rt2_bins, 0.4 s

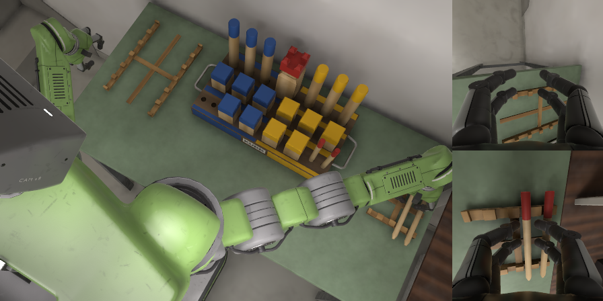R 514 -628 23, 0 -18 -98, -1 -98 18, 22, tips 18 -19 146, 18 19 146, -18 19 146, -18 -19 147. L 422 395 103, 37 18 -91, 93 -6 37, 38, tips 18 27 147, 18 -27 147, -18 -27 147, -18 27 146. Base. Camera 52 -308 1199, 26 17 -95, 50 -87 -2

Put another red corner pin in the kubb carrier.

0 128 128 128 128 128 128 231 128 132 128 128 124 128 128 125 128 128 132 128 128 128 128 128 128 128 179 128 128 128 128 128 128 128 128 128 128 128 128 128 128 128
